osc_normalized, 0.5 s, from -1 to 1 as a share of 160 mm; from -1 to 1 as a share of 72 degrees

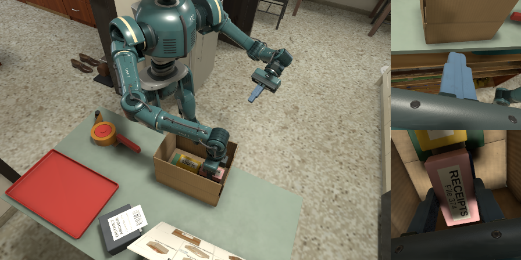R 600 -212 96, 1 1 -100, -45 89 0, 44. L 508 68 247, 10 -84 -54, -99 -12 0, 0. Base. Camera 858 -570 893, -45 43 -79, 64 77 6

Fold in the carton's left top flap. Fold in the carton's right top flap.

[0.003, 0.004, 0.005, 0.000, 0.002, -0.001, 0.02, 0.000, 0.000, 0.000, 0.000, 0.000, 0.000, 1.00, 0.000, 0.000, 0.000]
